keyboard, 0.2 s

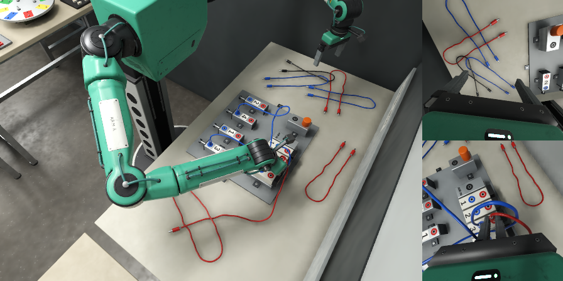R 229 850 497, 45 82 36, 62 0 -78, 11. L 473 746 929, -1 100 0, -86 -1 -51, 110. Base. Camera 956, 0 82 57, 100 1 0

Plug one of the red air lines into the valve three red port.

R> f1 s1 x11
